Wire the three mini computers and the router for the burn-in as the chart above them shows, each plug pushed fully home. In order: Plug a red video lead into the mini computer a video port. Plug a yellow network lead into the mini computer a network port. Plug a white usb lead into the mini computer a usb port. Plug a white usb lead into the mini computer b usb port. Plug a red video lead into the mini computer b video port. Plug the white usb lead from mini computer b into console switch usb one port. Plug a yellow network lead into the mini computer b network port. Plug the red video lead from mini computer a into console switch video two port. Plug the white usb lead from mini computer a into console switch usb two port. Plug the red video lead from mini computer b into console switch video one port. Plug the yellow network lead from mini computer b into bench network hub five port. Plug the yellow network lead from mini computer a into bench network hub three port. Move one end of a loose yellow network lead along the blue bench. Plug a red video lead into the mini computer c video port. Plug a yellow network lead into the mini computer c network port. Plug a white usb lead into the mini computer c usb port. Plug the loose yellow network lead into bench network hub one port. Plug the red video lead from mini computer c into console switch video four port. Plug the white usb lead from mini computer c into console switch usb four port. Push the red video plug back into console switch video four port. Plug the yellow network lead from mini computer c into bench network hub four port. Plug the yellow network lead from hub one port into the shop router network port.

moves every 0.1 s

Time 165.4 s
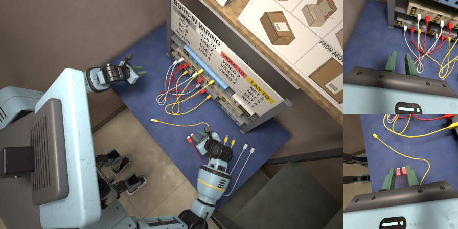C574 R527763303462579549579500561030e517725206 L461748384555570546564500423023e365748354

R499501500500500500500
R499501500
R500502500500500500503
R500510500
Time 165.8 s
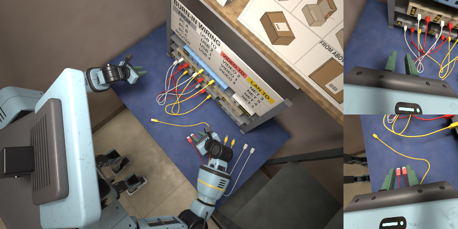C574 R527764303462579549579500561033e516726206 L461748384555570546564500423023e365748354

R500521500
R499533499
R500538499
R500535499
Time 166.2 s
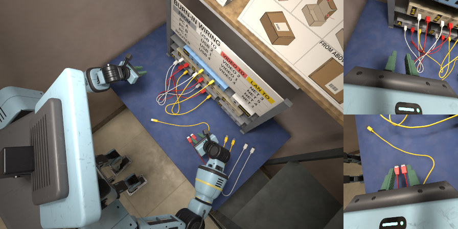C574 R527776303462579549579500562033e514730207 L461748384555570546564500423023e365748354

R500524500
R500513500
hold
hold
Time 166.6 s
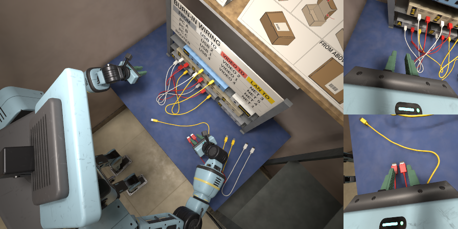C574 R527783303462579549579500562033e512732208 L461748384555570546564500423023e365748354

hold
R507504495500500500480
R513508491
R513512492
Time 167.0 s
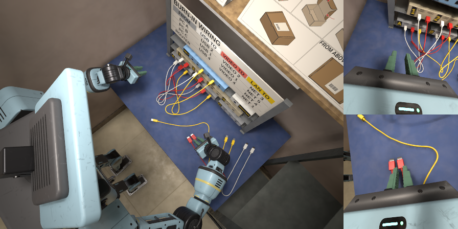C574 R531785301462579549579500562013e512732208 L461748384555570546564500423023e365748354

R509514495
R504510497
hold
hold
R500501500
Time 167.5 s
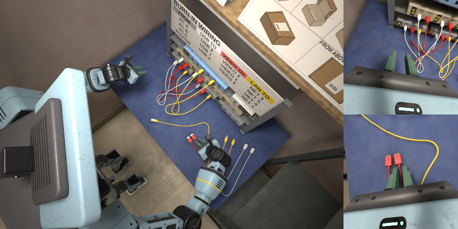C574 R532788300462578549579500562013e512733209 L461748384555570546564500423023e365748354

R500503500
R500505500
R500506500
R500506500
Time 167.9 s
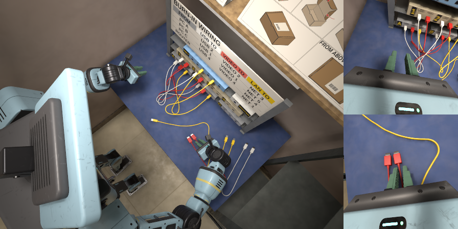C574 R532789300462578549579500562013e511733209 L461748384555570546564500423023e365748354

R500500500
hold
hold
hold
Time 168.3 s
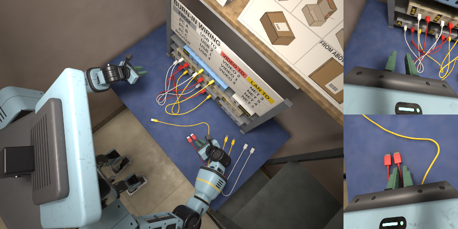C574 R532789300462578549579500562013e511733209 L461748384555570546564500423023e365748354

hold
hold
R500500501499499500500
R500500501499498499487
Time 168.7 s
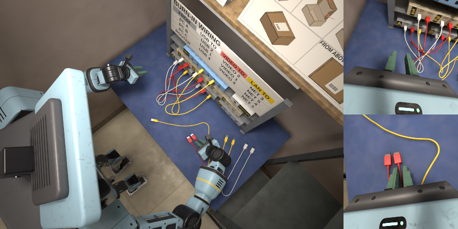C574 R532789300462579548578500562013e511733210 L461748384555570546564500423023e365748354

hold
R500500500500500500500
hold
hold
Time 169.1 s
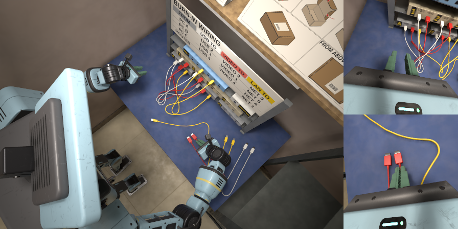C574 R532789300462579547578500563003e511733210 L461748384555570546564500423023e365748354

hold
R502498501500503500500
R504496503500505500500
R505498504500506500500
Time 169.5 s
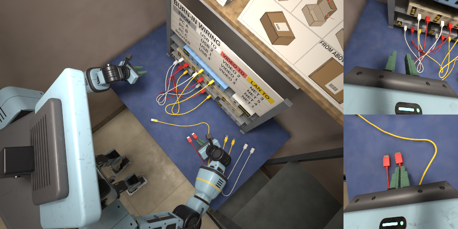C574 R533788301464579549581500559003e512733209 L461748384555570546564500423023e365748354

R505502504500505500512
R503503502500503500500
hold
hold
R500499501
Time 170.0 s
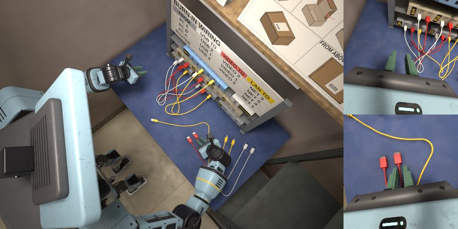C574 R535789302466579551583500556015e511733210 L461748384555570546564500423023e365748354

R497491504
R494483509500500500517
R490487514500501500500
R488496516
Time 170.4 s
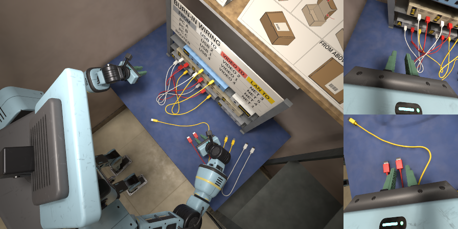C574 R532784305466579551583500555032e512732210 L461748384555570546564500423023e365748354

R491501511
hold
hold
hold
R500500500
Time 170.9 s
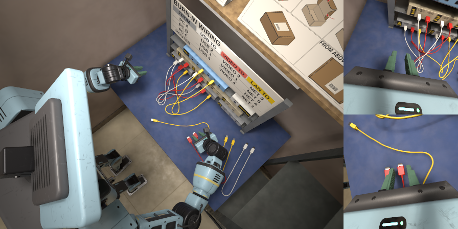C574 R530784308466579551584500555032e511733212 L461748384555570546564500423023e365748354

hold
hold
R500505499500501500500
R500510499501502500500
R500511499501502500500
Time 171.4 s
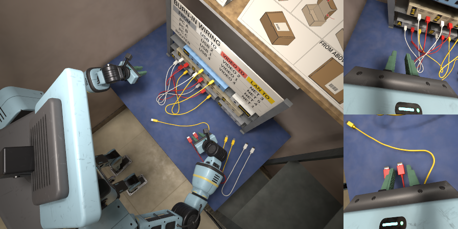C574 R530787307467579552585500553032e511734212 L461748384555570546564500423023e365748354

R500507500
R500504500
hold
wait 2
R500501500
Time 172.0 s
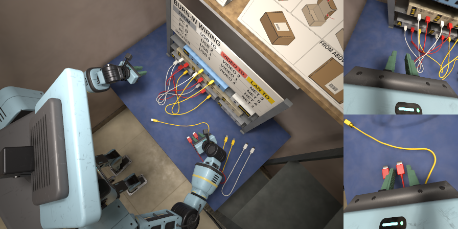C574 R530789307467579552585500553032e510734212 L461748384555570546564500423023e365748354

R500503500
R500506500
R500506500
R500500500
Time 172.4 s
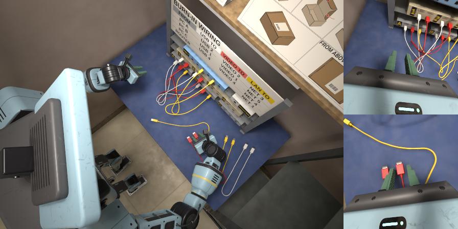C574 R530789307467578553585500553032e510735212 L461748384555570546564500423023e365748354

hold
hold
hold
hold
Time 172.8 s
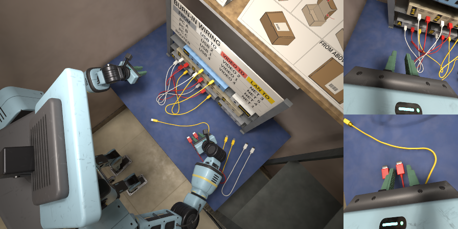C574 R530789307467579552585500553032e510735212 L461748384555570546564500423023e365748354

hold
hold
R500499500500501500468
hold
R500500500
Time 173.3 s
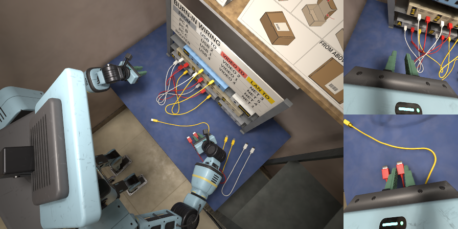C574 R530789307468579553585500552019e510735212 L461748384555570546564500423023e365748354

hold
hold
hold
hold
R503488502500504500500
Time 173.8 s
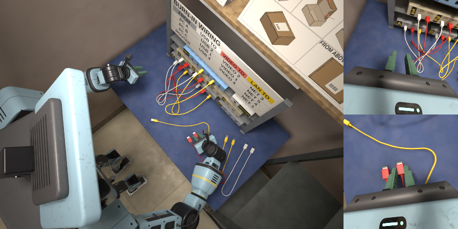C574 R530789308468579553585500552019e510735212 L461748384555570546564500423023e365748354

R507476504500510500500
R514473508499520500500
R520478510499529500500
R525484513500534499500
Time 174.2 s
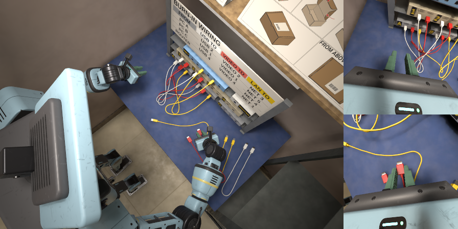C574 R535779311483579559596500527019e511733208 L461748384555570546564500423023e365748354

R527490513501535499500
R527494513501535500500
R528497512500535500500
R529500513500535500500
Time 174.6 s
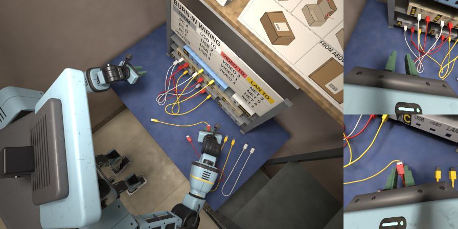C574 R547776316515579560597500476019e510735211 L461748384555570546564500423023e365748354

R531502514499535499500
R533504515499535499500
R534506516500534500500
R530508516500524500500
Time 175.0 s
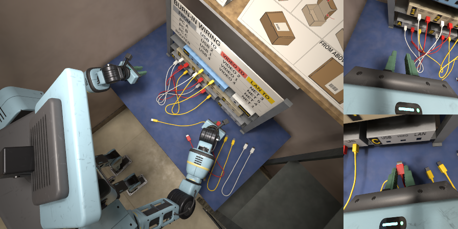C574 R561777323542579545573501432019e506736227 L461748384555570546564500423023e365748354

R524508514499513499500
R514505508499506499500
R504502503500502500500
hold
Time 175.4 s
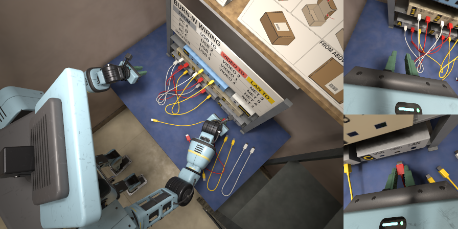C574 R568779327548579539564500423019e505733237 L461748384555570546564500423023e365748354

hold
hold
hold
hold
R505500503
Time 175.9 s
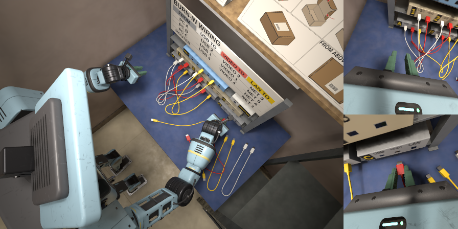C574 R568780327547579540564500423019e505733237 L461748384555570546564500423023e365748354

R510499507
R511498509
R510499509
R507500506
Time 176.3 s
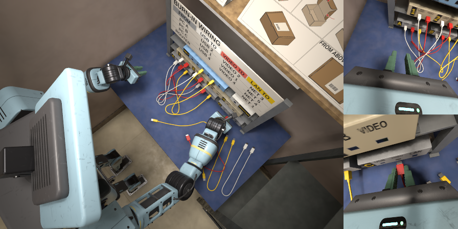C574 R573779331547579540564500423019e505729243 L461748384555570546564500423023e365748354

R504500504
R504500502
R504500503
R505500504
